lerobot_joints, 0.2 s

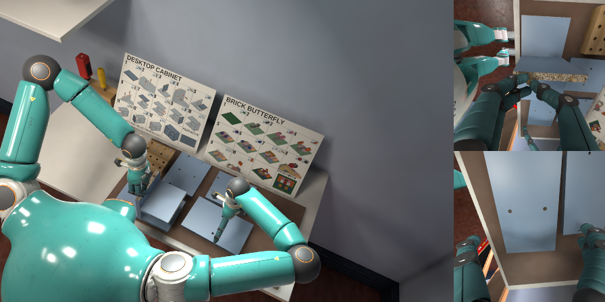R joints 80 82 -75 125 -92 76 -115, 378 -273 99, 1 1 -100, 100 -7 0, 126, tips 0 -87 138, 12 86 139, -12 86 139. L joints 137 46 -108 128 -65 51 94, 298 23 194, -1 -7 -100, 100 0 -1, 0, tips 0 9 145, 12 -9 146, -12 -3 145. Torso joints 469. Base. Camera -193 -351 1284, 58 14 -80, 41 -90 13
{"right_j1.pos": 79.7, "right_j2.pos": 82.4, "right_j3.pos": -75.2, "right_j4.pos": 124.7, "right_j5.pos": -92.1, "right_j6.pos": 75.8, "right_j7.pos": -115.3, "right_grip.pos": 100, "right_thumb_x.pos": 0.0, "right_thumb_y.pos": -87.4, "right_thumb_z.pos": 138.0, "right_index_x.pos": 11.5, "right_index_y.pos": 85.7, "right_index_z.pos": 139.1, "right_middle_x.pos": -11.5, "right_middle_y.pos": 85.5, "right_middle_z.pos": 139.3, "left_j1.pos": 137.3, "left_j2.pos": 45.6, "left_j3.pos": -108.4, "left_j4.pos": 127.6, "left_j5.pos": -64.7, "left_j6.pos": 51.1, "left_j7.pos": 93.6, "left_grip.pos": 0, "left_thumb_x.pos": 0.0, "left_thumb_y.pos": 8.5, "left_thumb_z.pos": 144.8, "left_index_x.pos": 11.5, "left_index_y.pos": -8.6, "left_index_z.pos": 146.3, "left_middle_x.pos": -11.5, "left_middle_y.pos": -3.0, "left_middle_z.pos": 144.6, "t1.pos": 468.8, "forward.pos": 0.0, "left.pos": 0.0, "turn_left.pos": 0.0}

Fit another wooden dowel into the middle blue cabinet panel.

{"right_j1.pos": 79.7, "right_j2.pos": 82.4, "right_j3.pos": -75.2, "right_j4.pos": 124.7, "right_j5.pos": -92.1, "right_j6.pos": 75.8, "right_j7.pos": -115.3, "right_grip.pos": 100, "right_thumb_x.pos": 0.0, "right_thumb_y.pos": -87.3, "right_thumb_z.pos": 138.1, "right_index_x.pos": 11.5, "right_index_y.pos": 86.0, "right_index_z.pos": 138.9, "right_middle_x.pos": -11.5, "right_middle_y.pos": 85.9, "right_middle_z.pos": 139.1, "left_j1.pos": 137.2, "left_j2.pos": 45.6, "left_j3.pos": -108.4, "left_j4.pos": 127.6, "left_j5.pos": -64.7, "left_j6.pos": 51.1, "left_j7.pos": 93.6, "left_grip.pos": 0, "left_thumb_x.pos": 0.0, "left_thumb_y.pos": 9.6, "left_thumb_z.pos": 144.8, "left_index_x.pos": 11.5, "left_index_y.pos": -9.8, "left_index_z.pos": 146.5, "left_middle_x.pos": -11.5, "left_middle_y.pos": -5.0, "left_middle_z.pos": 144.6, "t1.pos": 468.8, "forward.pos": 0.1, "left.pos": 0.0, "turn_left.pos": 0.0}
